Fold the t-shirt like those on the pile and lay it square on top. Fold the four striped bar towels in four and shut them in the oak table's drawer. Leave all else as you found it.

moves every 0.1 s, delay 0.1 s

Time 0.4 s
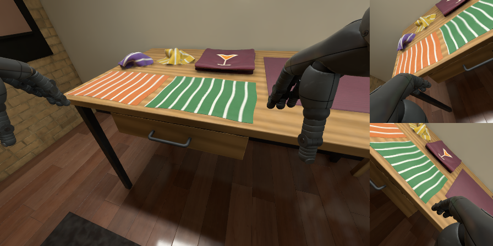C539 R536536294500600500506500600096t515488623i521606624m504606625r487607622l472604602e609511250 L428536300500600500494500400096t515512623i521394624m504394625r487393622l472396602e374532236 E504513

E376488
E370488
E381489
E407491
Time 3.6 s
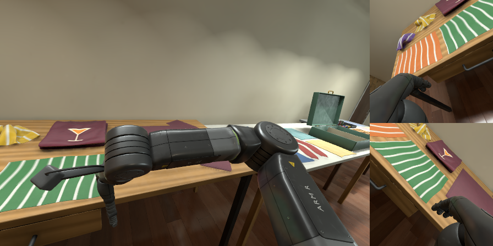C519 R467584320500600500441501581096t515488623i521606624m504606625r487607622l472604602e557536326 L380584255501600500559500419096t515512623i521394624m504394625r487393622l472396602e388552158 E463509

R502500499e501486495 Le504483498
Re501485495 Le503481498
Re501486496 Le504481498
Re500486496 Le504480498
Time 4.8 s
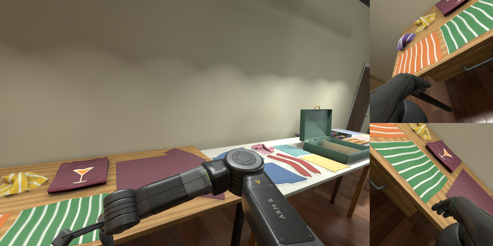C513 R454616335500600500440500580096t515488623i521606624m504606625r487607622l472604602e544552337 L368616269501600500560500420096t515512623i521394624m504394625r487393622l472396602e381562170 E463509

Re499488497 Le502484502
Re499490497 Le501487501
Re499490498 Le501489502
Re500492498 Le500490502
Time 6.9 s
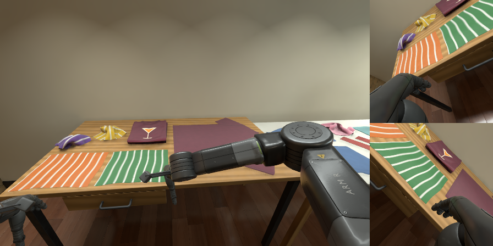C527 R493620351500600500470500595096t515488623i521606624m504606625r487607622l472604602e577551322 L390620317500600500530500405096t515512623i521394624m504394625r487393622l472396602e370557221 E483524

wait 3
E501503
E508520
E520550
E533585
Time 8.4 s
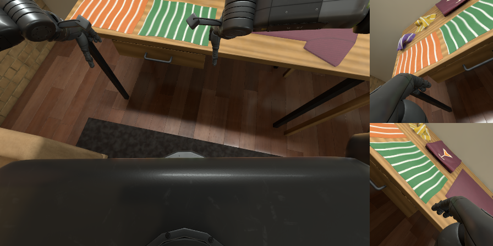C571 R531604360500600500500500600096t515488623i521606624m504606625r487607622l472604602e603535307 L423604359500600500500500400096t515512623i521394624m504394625r487393622l472396602e375541273 E500568

hold
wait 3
E512497
E536491
E569482
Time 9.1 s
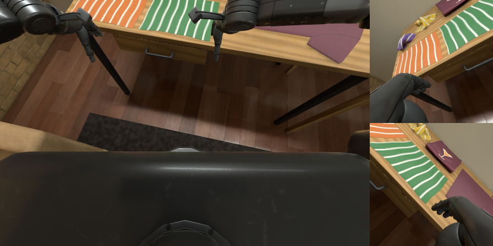C571 R534604359500600500502500600096t515488623i521606624m504606625r487607622l472604602e605535305 L426604361500600500498500400096t515512623i521394624m504394625r487393622l472396602e376541276 E501568

E601474
E628467
E647462
E656459
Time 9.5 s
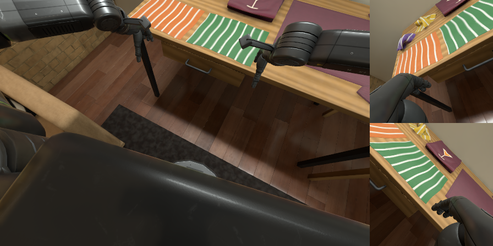C565 R583606334500600500543500590096t515488623i521606624m504606625r487607622l472604602e624536255 L485606380500600500457500410096t515512623i521394624m504394625r487393622l472396602e404543323 E526562

E655460
E643463
E621469
E591476
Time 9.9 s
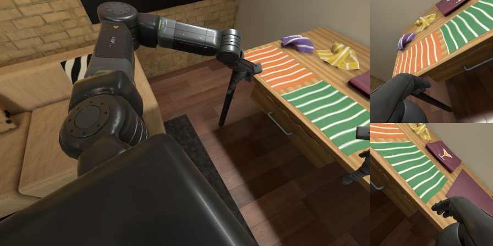C554 R628609263500600500589500546096t515488623i521606624m504606625r487607622l472604602e613540175 L576609359500600500411500454096t515512623i521394624m504394625r487393622l472396602e478546362 E563553

E556485
hold
hold
hold
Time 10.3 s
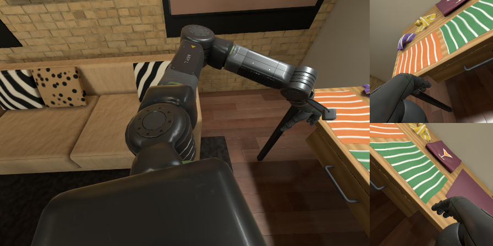C550 R632611230500600500597500523096t515488623i521606624m504606625r487607622l472604602e596542149 L606611336500600500403500477096t515512623i521394624m504394625r487393622l472396602e512548363 E577549

hold
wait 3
E491500
E475500
E452499
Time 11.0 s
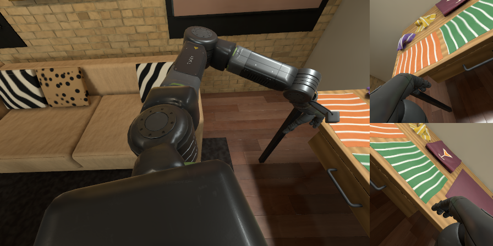C550 R632611234500600500597500525096t515488623i521606624m504606625r487607622l472604602e598542151 L603611338500600500403500475096t515512623i521394624m504394625r487393622l472396602e508548363 E575549

E427499
E401498
E379498
E359497
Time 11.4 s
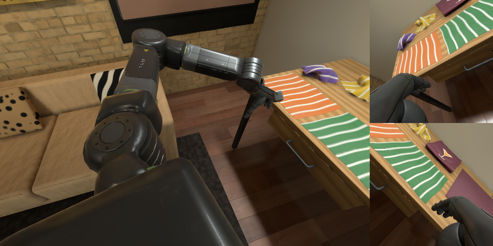C550 R621611279500600500581500558096t515488623i521606624m504606625r487607622l472604602e620541190 L557611367500600500419500441096t515512623i521394624m504394625r487393622l472396602e459548355 E554548

E343497
E330497
E321497
E316496
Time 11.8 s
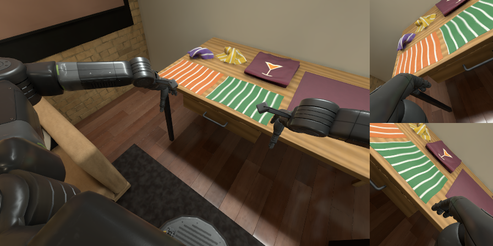C550 R562610342500600500525500597096t515488623i521606624m504606625r487607622l472604602e618541273 L456610368500600500475500403096t515512623i521394624m504394625r487393622l472396602e388548297 E514548

E316496
E320496
E328497
E342497
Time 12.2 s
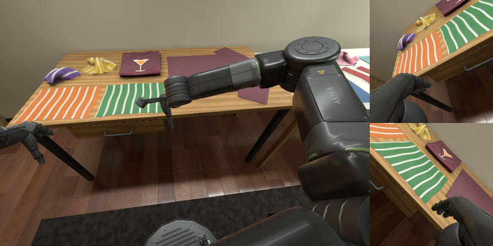C549 R465611350500600500450500586096t515488623i521606624m504606625r487607622l472604602e554541340 L372611294500600500550500414096t515512623i521394624m504394625r487393622l472396602e373548196 E470547

E359497
E378498
E400498
E426499
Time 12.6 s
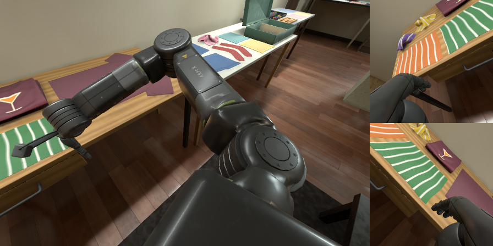C547 R407611310500600500412500547096t515488623i521606624m504606625r487607622l472604602e487542349 L357611214500600500588500453096t515512623i521394624m504394625r487393622l472396602e410548131 E438546

E453499
hold
hold
hold
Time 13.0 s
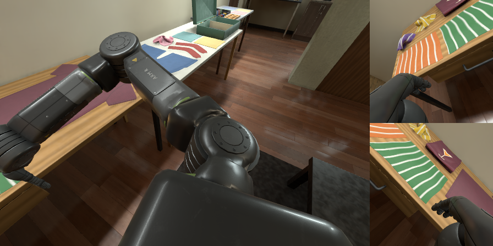C547 R395611294500600500405500532096t515488623i521606624m504606625r487607622l472604602e468542344 L361612190500600500595500468096t515512623i521394624m504394625r487393622l472396602e427549117 E429546

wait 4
E508500
E529500
E561500
E595500
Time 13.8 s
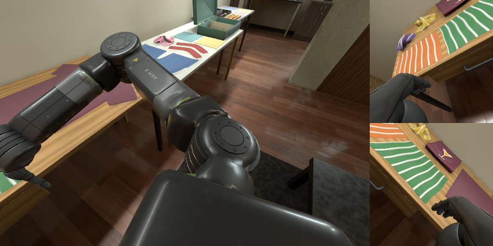C547 R399611300500600500407500537096t515488623i521606624m504606625r487607622l472604602e475542346 L359611199500600500593500463096t515512623i521394624m504394625r487393622l472396602e421549122 E432546

E624500
E644500
E653500
E650500
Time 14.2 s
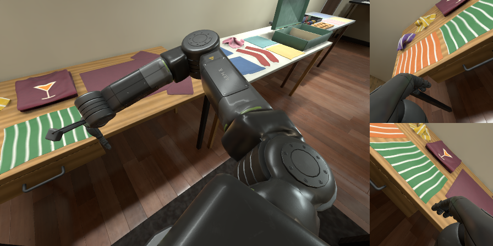C548 R448611342500600500438500578096t515488623i521606624m504606625r487607622l472604602e537542345 L364611274500600500562500422096t515512623i521394624m504394625r487393622l472396602e379548177 E461546

E637500
E613500
E580500
hold
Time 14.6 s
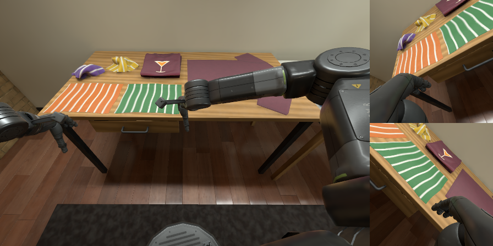C549 R518611355500600500489500599096t515488623i521606624m504606625r487607622l472604602e595542310 L410611342500600500511500401096t515512623i521394624m504394625r487393622l472396602e372548251 E494546

hold
hold
hold
hold
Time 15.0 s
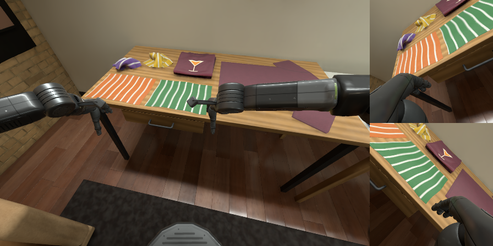C549 R532611353500600500500500600096t515488623i521606624m504606625r487607622l472604602e603542299 L423611351500600500500500400096t515512623i521394624m504394625r487393622l472396602e375548266 E500546

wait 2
B501499500
B505496498
B511490496
B518483493
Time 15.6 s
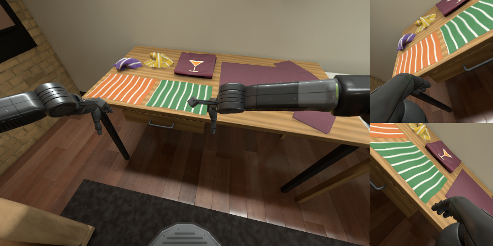C549 R532611353500600500500500600096t515488623i521606624m504606625r487607622l472604602e605542301 L423611352501600500500500400096t515512623i521394624m504394625r487393622l472396602e376548268 E500546

B525477491
L504501502 B532472488
B537467487
B541462485
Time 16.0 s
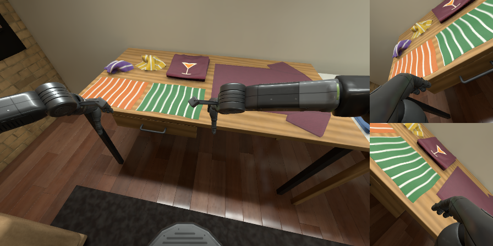C549 R532611353500600500500500600096t515488623i521606624m504606625r487607622l472604602e606542301 L424611352500600500500500400096t515512623i521394624m504394625r487393622l472396602e377548269 E500546

B545458483
B548456482
B551454481
B553451480
